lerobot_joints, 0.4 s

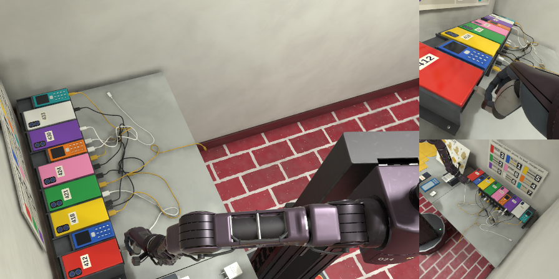R joints -18 86 -82 80 36 -32 -135, -54 -636 90, 14 -40 -91, -95 -32 -1, 0, tips 14 34 91, 16 44 92, 5 37 62, -8 34 55, -18 33 50. Torso joints 840. Base. Camera 398 -602 1450, -51 15 -84, 9 99 12
{"j1.pos": -18.2, "j2.pos": 85.7, "j3.pos": -82.2, "j4.pos": 80.0, "j5.pos": 36.2, "j6.pos": -32.4, "j7.pos": -134.5, "grip.pos": 0, "thumb_x.pos": 14.2, "thumb_y.pos": 34.3, "thumb_z.pos": 90.8, "index_x.pos": 15.8, "index_y.pos": 44.1, "index_z.pos": 91.9, "middle_x.pos": 4.9, "middle_y.pos": 36.9, "middle_z.pos": 62.0, "ring_x.pos": -8.4, "ring_y.pos": 33.9, "ring_z.pos": 55.3, "little_x.pos": -18.1, "little_y.pos": 33.1, "little_z.pos": 49.6, "t1.pos": 840.0, "forward.pos": 0.0, "left.pos": 0.0, "turn_left.pos": 0.0}

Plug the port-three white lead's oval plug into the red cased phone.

{"j1.pos": -17.8, "j2.pos": 85.6, "j3.pos": -82.1, "j4.pos": 78.7, "j5.pos": 37.8, "j6.pos": -31.7, "j7.pos": -136.5, "grip.pos": 0, "thumb_x.pos": 15.3, "thumb_y.pos": 35.7, "thumb_z.pos": 89.6, "index_x.pos": 16.8, "index_y.pos": 40.0, "index_z.pos": 90.3, "middle_x.pos": 4.9, "middle_y.pos": 36.9, "middle_z.pos": 59.0, "ring_x.pos": -8.4, "ring_y.pos": 33.8, "ring_z.pos": 52.0, "little_x.pos": -18.1, "little_y.pos": 33.1, "little_z.pos": 47.6, "t1.pos": 840.0, "forward.pos": 0.1, "left.pos": -0.2, "turn_left.pos": 0.0}
